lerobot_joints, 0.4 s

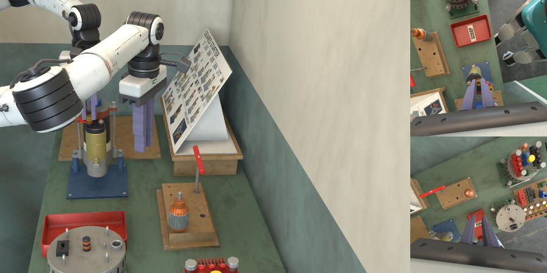R joints 141 62 -125 104 -66 96 91, 411 -346 290, 0 0 -100, -82 -57 0, 19. L joints 112 2 -97 85 -68 87 -39, 405 -60 238, 0 0 -100, -87 50 0, 13. Torso joints 358. Base. Camera -68 -1226 846, 52 71 -47, 82 -56 7
{"right_j1.pos": 140.9, "right_j2.pos": 62.1, "right_j3.pos": -125.5, "right_j4.pos": 104.3, "right_j5.pos": -66.4, "right_j6.pos": 95.5, "right_j7.pos": 91.4, "right_grip.pos": 15, "left_j1.pos": 111.8, "left_j2.pos": 2.1, "left_j3.pos": -96.7, "left_j4.pos": 84.8, "left_j5.pos": -67.6, "left_j6.pos": 86.5, "left_j7.pos": -39.3, "left_grip.pos": 10, "t1.pos": 358.4, "forward.pos": 0.0, "left.pos": 0.0, "turn_left.pos": 0.0}

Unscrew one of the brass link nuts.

{"right_j1.pos": 140.9, "right_j2.pos": 62.0, "right_j3.pos": -125.4, "right_j4.pos": 104.2, "right_j5.pos": -66.3, "right_j6.pos": 95.6, "right_j7.pos": 91.4, "right_grip.pos": 15, "left_j1.pos": 117.3, "left_j2.pos": 1.1, "left_j3.pos": -102.9, "left_j4.pos": 84.9, "left_j5.pos": -61.4, "left_j6.pos": 81.5, "left_j7.pos": 12.0, "left_grip.pos": 0, "t1.pos": 357.3, "forward.pos": -0.2, "left.pos": 0.0, "turn_left.pos": 0.0}
